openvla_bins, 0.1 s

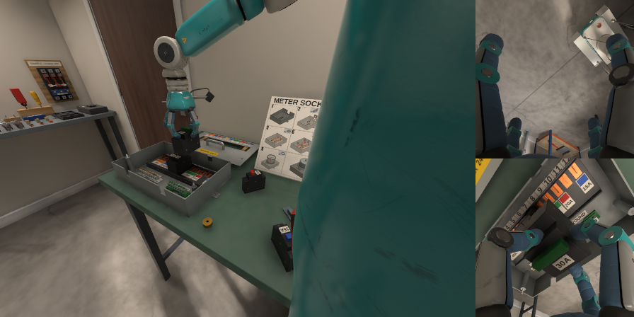R -171 -86 518, -1 87 50, -50 43 -75, 40, tips 0 -25 121, 32 0 122, 0 29 122, -91 0 111. L -470 -35 -102, 0 87 50, 50 -43 75, 126, tips 0 73 123, 73 0 123, 0 -73 123, -73 0 123. Base. Head -60 30. Camera 367, 0 -87 -50

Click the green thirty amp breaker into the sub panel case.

128 137 133 128 128 128 51 128 128 128 128 128 128 128 128 128 128 128 128 128 128 128 128 128 128 255 128 128 128 128 128 128 128 128 128 128 128 128 128 128 128 128 128
